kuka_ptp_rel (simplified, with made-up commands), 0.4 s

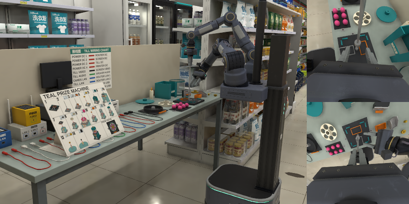R joints -26 39 -5 82 -17 67 43, 504 -58 305, 0 0 -100, -22 -98 0, 7. L joints -55 92 -23 46 -27 86 130, 491 -103 140, 21 68 -70, 96 -29 0, 48. Torso joints 583. Base. Camera -556 2006 518, 55 -81 -22, -83 -56 1

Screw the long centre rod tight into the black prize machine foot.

R: PTP_REL {A1 -7.12, A2 0.74, A3 -11.18, A4 0.31, A5 7.46, A6 -1.69, A7 42.70}
R: GRIP(0.4)
